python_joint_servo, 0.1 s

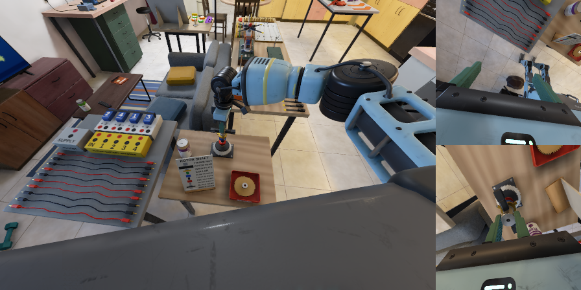R joints 112 17 -105 72 -86 75 170, 581 -102 186, 0 0 -100, -90 44 0, 26. L joints 43 118 7 117 126 -100 27, 309 430 510, 0 0 -100, 0 -100 0, 110. Torso joints 433. Base. Head -9 55. Camera 171 -12 652, 56 -9 -82, -16 -99 0
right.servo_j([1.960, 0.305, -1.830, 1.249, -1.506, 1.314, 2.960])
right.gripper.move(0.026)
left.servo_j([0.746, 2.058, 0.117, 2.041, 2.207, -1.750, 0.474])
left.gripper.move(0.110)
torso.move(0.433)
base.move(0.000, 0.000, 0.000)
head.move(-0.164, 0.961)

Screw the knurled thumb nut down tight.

right.servo_j([1.960, 0.303, -1.830, 1.244, -1.504, 1.317, 2.956])
right.gripper.move(0.014)
